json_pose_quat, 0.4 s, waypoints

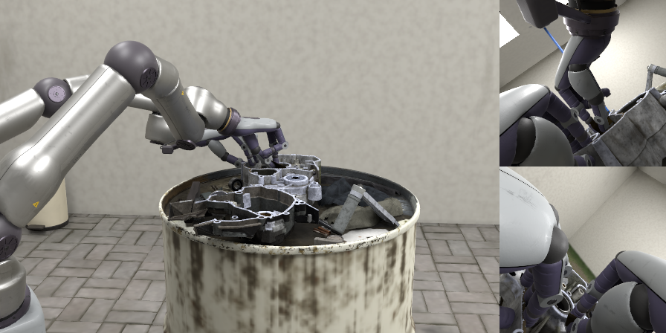R 728 -202 954, 34 -23 -91, 88 -26 39, 0, tips 18 42 138, 23 56 138, 5 38 100, -11 30 89. L 714 -127 942, 35 -63 -70, -32 62 -72, 4, tips 15 -43 136, 23 -61 138, 6 -66 139, -13 -70 133. Camera -396 -1260 1376, 68 69 -27, 71 -70 -1
{"right": {"position": [0.728, -0.202, 0.954], "rotation": [0.199, 0.792, 0.574, 0.070], "gripper": 0.000, "thumb": [0.018, 0.042, 0.138], "index": [0.023, 0.056, 0.138], "middle": [0.005, 0.038, 0.100], "ring": [-0.011, 0.030, 0.089]}, "left": {"position": [0.714, -0.127, 0.942], "rotation": [0.101, -0.221, 0.895, -0.375], "gripper": 0.004, "thumb": [0.015, -0.043, 0.136], "index": [0.023, -0.061, 0.138], "middle": [0.006, -0.066, 0.139], "ring": [-0.013, -0.070, 0.133]}}

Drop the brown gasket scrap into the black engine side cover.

{"right": {"position": [0.718, -0.204, 0.982], "rotation": [0.199, 0.789, 0.577, 0.071], "thumb": [0.020, 0.072, 0.126], "index": [0.021, 0.031, 0.125], "middle": [0.005, 0.036, 0.095], "ring": [-0.011, 0.029, 0.084]}, "left": {"position": [0.715, -0.128, 0.941], "rotation": [0.098, -0.224, 0.892, -0.379], "gripper": 0.000, "thumb": [0.021, -0.070, 0.123], "index": [0.021, -0.042, 0.129], "middle": [0.005, -0.053, 0.132], "ring": [-0.013, -0.064, 0.132]}}
